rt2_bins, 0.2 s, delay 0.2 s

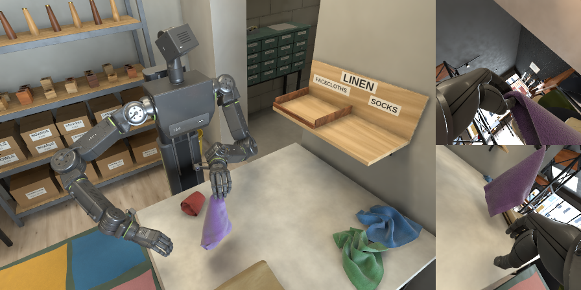R 491 -304 91, 23 25 -94, 64 69 34, 49, tips 13 8 105, 17 70 105, 3 70 105, -10 71 102, -23 73 92. L 565 -107 304, 77 -36 -54, -48 23 -84, 3, tips 13 -36 102, 18 -51 105, 4 -52 106, -11 -46 103, -23 -47 91. Base. Camera 1081 -342 907, -73 36 -58, 49 87 -8

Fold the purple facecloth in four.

0 124 131 130 126 129 112 111 128 131 128 128 126 128 128 127 128 128 127 128 128 127 128 130 123 115 130 131 128 255 128 128 128 128 128 128 128 128 128 128 128 128 128 128 128 128 128 128
